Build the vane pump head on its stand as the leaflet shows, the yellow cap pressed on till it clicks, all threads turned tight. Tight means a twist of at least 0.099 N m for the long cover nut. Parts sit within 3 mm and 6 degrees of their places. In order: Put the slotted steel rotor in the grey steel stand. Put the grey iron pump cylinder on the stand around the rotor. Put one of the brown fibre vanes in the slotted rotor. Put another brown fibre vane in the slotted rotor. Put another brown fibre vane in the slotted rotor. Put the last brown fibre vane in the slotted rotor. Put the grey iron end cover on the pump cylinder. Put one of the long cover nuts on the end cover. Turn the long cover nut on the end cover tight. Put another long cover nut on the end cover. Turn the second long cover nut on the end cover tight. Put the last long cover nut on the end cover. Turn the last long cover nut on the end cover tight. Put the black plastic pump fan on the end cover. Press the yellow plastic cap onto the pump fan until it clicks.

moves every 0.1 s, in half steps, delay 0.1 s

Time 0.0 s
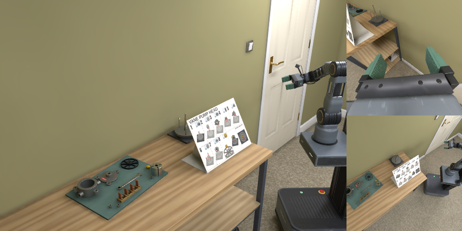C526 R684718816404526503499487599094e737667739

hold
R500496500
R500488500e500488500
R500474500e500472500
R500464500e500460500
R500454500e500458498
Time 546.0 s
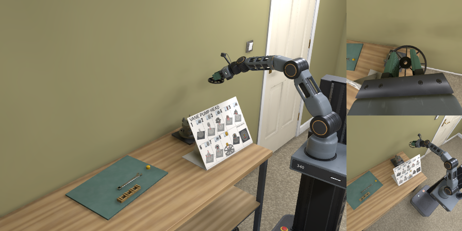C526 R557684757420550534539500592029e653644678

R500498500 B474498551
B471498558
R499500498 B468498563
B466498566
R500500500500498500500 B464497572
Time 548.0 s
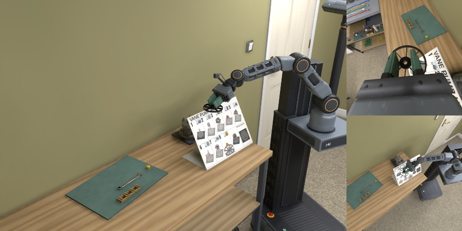C526 R546684654432550446438500578029e661644699

R500500500 B477498544
B481498538
B485499530
R500500500 B488499522
B492499516
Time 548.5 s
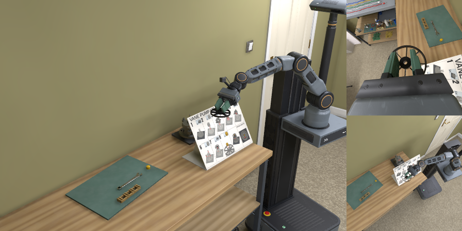C526 R554684640442550436426500567029e660644704

R498498503500502500500 B496499509
B496499504
B488499503
B476499502
B463499498
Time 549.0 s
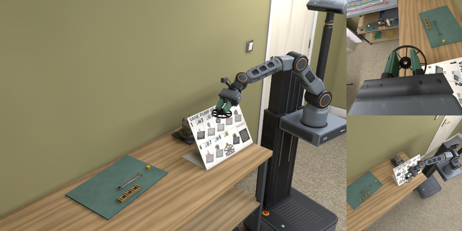C526 R554684639444550434424500565029e658644708

B453500494
B445500494
B440500495
B437501496
B436501496
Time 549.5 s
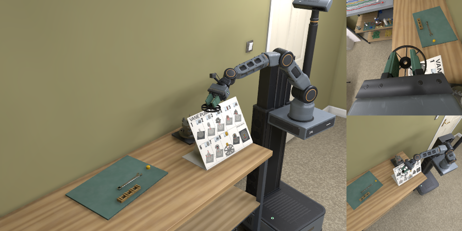C526 R541684658444550434423500564029e645644726

B437501498
B442501499
R501500498 B449501499
B458501499
B469501500
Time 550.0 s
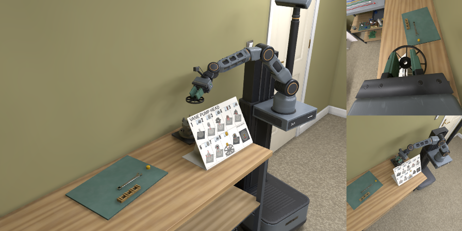C526 R522684685444550434423500564029e626644752

B482501500
hold
hold
hold
hold
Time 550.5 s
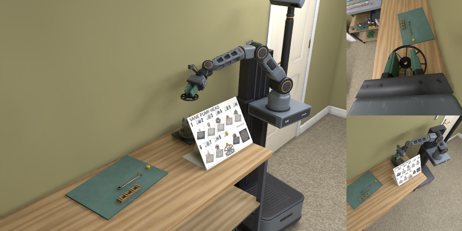C526 R517684692444550434424500565029e621644760

hold
hold
hold
hold
R500486503 B500500500
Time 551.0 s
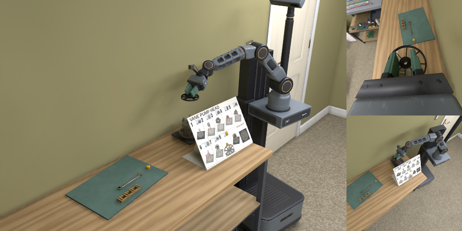C526 R517684692444550434423500564029e621644759

R504474508500502500500
R506482524500506500500
R509504542500508500500
R514536564500512500500
R519564584500516500500
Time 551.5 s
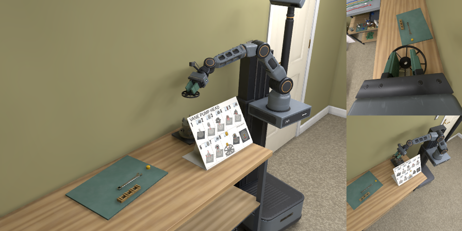C526 R519682697442550436426500567029e624641762

R524580593500518500500
R525584597501520498500
R524586599501520498500
R524586599501520498500
R523584597501520498500
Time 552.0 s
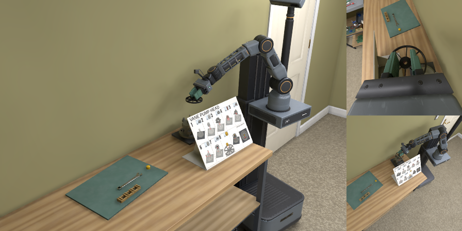C526 R525704724431550447439500580029e630636771

R524584593500518500500
R520582585500516500500
R516578571502514501500
R509564542
R504546517501504498500
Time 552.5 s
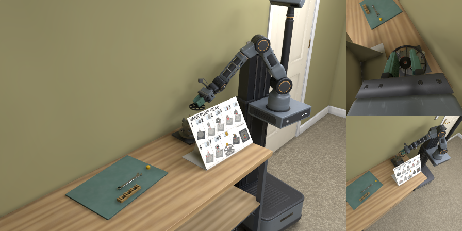C526 R530724745424550458451500587029e627638774

R500524503
hold
hold
hold
hold
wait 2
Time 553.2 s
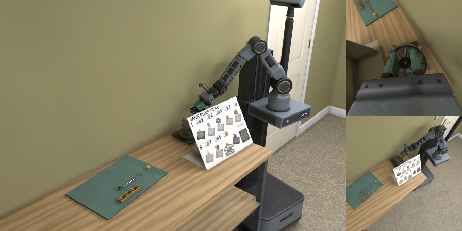C526 R531730747424551459453500588029e623640775

R488502493499500502500
R473502485
R457504477
R451504472499500502500
R457502477
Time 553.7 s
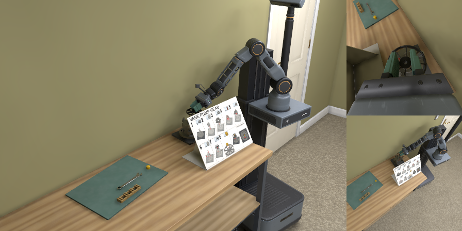C526 R524731743424550459453500588029e620642773

R470500483
R486500491
hold
hold
hold
R500502500
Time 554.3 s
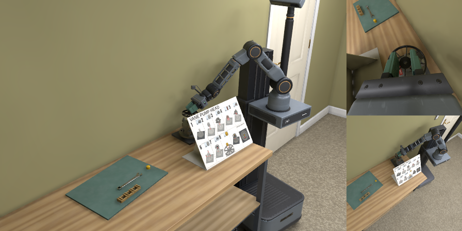C526 R519731740423549459453500588029e616646771

R500506500
R499510502
R499510502
R500512500
R500500500500500500500
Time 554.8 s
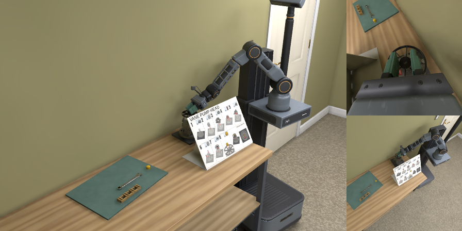C526 R518732741423549459453500588029e615647771

hold
hold
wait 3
R500502500
hold
R500504500
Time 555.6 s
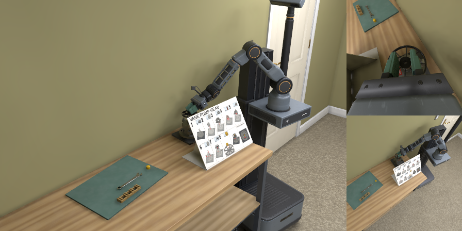C526 R518732741423549459453500588028e615647771

hold
hold
R500504497
hold
R500502497
R500504497
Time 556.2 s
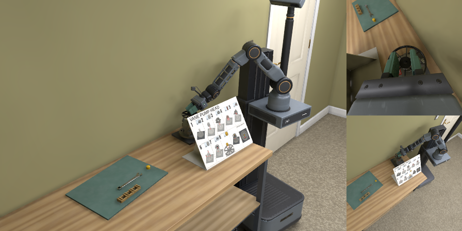C526 R518733741423549459453500588028e614647771

hold
hold
R500502497
hold
R500504497
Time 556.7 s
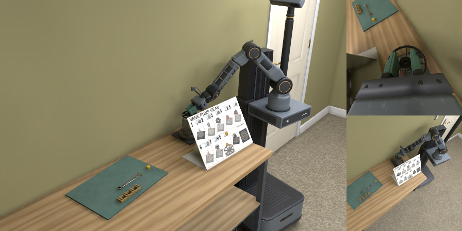C526 R518734741423549459453500588028e614647771

hold
hold
R500502497
hold
R500504497
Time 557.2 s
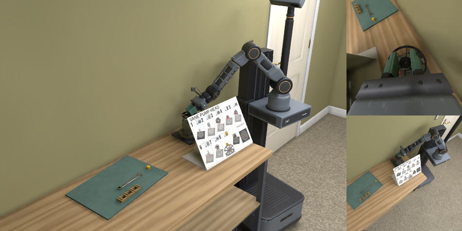C526 R518735741423549459453500588028e614648771

hold
hold
hold
R500502497
R500504497
R500504497
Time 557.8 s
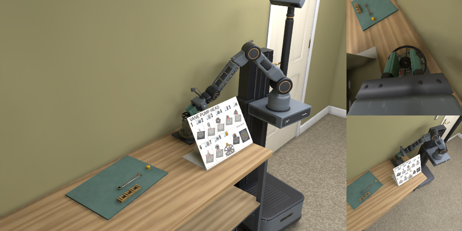C526 R518735741423549459453500588028e613648771

hold
R500502497
hold
R500502497
R500502497
R500504497
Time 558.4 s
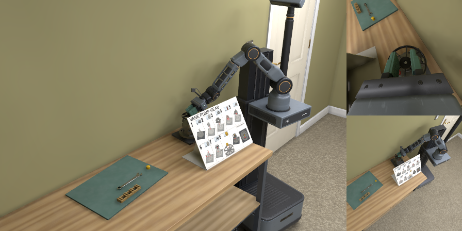C526 R518736741423549459453500588028e613648771

hold
hold
R500502497
hold
R500504497
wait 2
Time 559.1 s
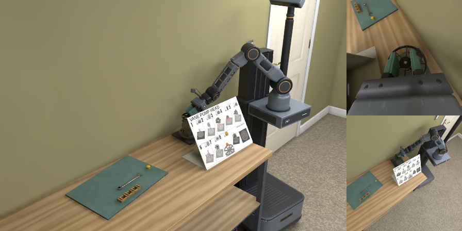C526 R518737741423549459453500588028e613649771

R500502497
R500504497
hold
R500502497
R500502497
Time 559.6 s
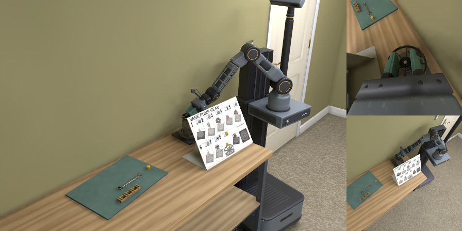C526 R518737741423549459453500588028e612649771

R500504497
hold
R500502497
hold
R500502497
R500504497
hold
